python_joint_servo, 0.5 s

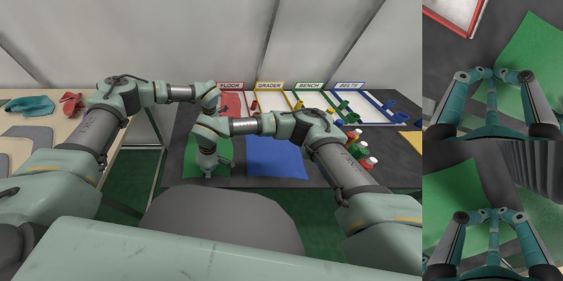R joints 78 5 -95 106 -132 105 120, 353 60 840, -8 -1 -100, -62 78 5, 0, tips 0 -9 145, 4 1 142, -5 7 143. L joints 86 19 -102 81 -123 89 -74, 571 87 841, 8 2 -100, -36 -93 -4, 2, tips 0 11 145, 6 -4 143, -5 -6 142. Torso joints 354. Base. Head 8 52. Camera 101 11 1381, 61 9 -79, 14 -99 0
right.servo_j([1.354, 0.082, -1.661, 1.850, -2.309, 1.838, 2.095])
right.gripper.move(0.000)
right.move_thumb(0.000, -0.009, 0.145)
right.move_index(0.004, 0.001, 0.142)
right.move_middle(-0.005, 0.007, 0.143)
left.servo_j([1.502, 0.331, -1.785, 1.407, -2.141, 1.550, -1.291])
left.gripper.move(0.002)
left.move_thumb(0.000, 0.011, 0.145)
left.move_index(0.006, -0.004, 0.143)
left.move_middle(-0.005, -0.006, 0.142)
torso.move(0.354)
base.move(0.000, 0.000, 0.000)
head.move(0.141, 0.908)

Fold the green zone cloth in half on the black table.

right.servo_j([1.386, 0.088, -1.637, 1.874, -2.284, 1.863, 2.096])
right.move_thumb(0.000, 0.002, 0.139)
right.move_index(-0.008, -0.004, 0.135)
right.move_middle(0.006, -0.004, 0.135)
left.servo_j([1.537, 0.333, -1.780, 1.421, -2.124, 1.576, -1.299])
left.gripper.move(0.000)
left.move_thumb(0.000, 0.000, 0.139)
left.move_index(-0.005, 0.003, 0.135)
left.move_middle(0.004, 0.002, 0.136)
